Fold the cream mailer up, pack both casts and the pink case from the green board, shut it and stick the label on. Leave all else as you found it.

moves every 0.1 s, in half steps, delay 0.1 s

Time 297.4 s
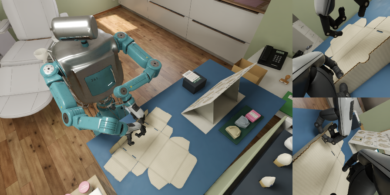C551 R477704343523593471573504569038t516510614i515583615m506543575e392683368 L476718378506600496420507559000t517467607i520451608m506455562e499678452

L507454507t500503500i499498501
L509444509t500506500i499492501m500501502
L507448509t499510500i498483500m500501507
L505466505t498513501i497480499m500501505
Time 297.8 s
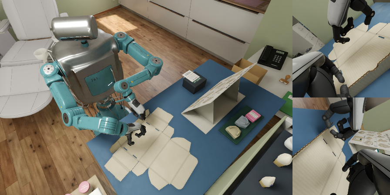C551 R477704343523593471573504569038t516510614i515583615m506543575e392683368 L477707380505600496420507560009t517474607i519443609m506456565e501674452

Lt497512505i497480499m500500506
Lt497514512i497482506m500500506
Lt499512513
Lt498507507i499492506m500500504
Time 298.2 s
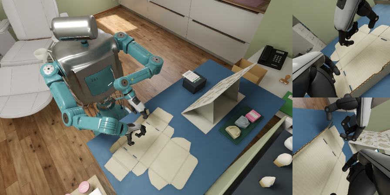C551 R477704343523593471573504569038t516510614i515583615m506543575e392683368 L478706380505600496420507560038t514491618i515420613m506456573e501673452

Lt499501499i500497502 B500503495
Lt499497495 B502510486
L500500500t500497495 B503515480
Lt502498496 B502511485
